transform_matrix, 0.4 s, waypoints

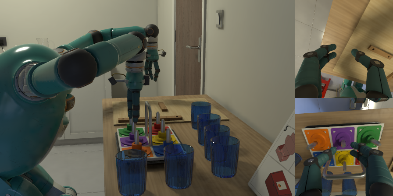R 389 -268 118, -3 1 -100, 0 100 1, 34, tips 0 -27 146, 12 24 147, -12 23 146. L 547 422 122, 1 0 -100, 36 -93 1, 37, tips 0 28 146, 12 -27 147, -12 -27 147. Base. Camera 289 -1390 436, 12 97 -22, 99 -13 -1
right matrix: -1.000 0.004 -0.026 0.389 0.004 1.000 0.014 -0.268 0.026 0.014 -1.000 0.118; gripper: 0.034; thumb: 0.000 -0.027 0.146; index: 0.012 0.024 0.147; middle: -0.012 0.023 0.146
left matrix: 0.931 0.364 0.007 0.547 0.364 -0.931 -0.003 0.422 0.005 0.005 -1.000 0.122; gripper: 0.037; thumb: 0.000 0.028 0.146; index: 0.012 -0.027 0.147; middle: -0.012 -0.027 0.147
base: 0.000 0.000 0.000

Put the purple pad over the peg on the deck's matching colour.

right matrix: -0.976 -0.169 0.139 0.425 -0.166 0.986 0.032 -0.232 -0.143 0.009 -0.990 0.195; gripper: 0.038; thumb: 0.000 -0.029 0.146; index: 0.012 0.027 0.147; middle: -0.012 0.026 0.146
left matrix: 0.931 0.364 0.007 0.547 0.364 -0.931 -0.003 0.421 0.005 0.005 -1.000 0.122; gripper: 0.038; middle: -0.012 -0.027 0.146
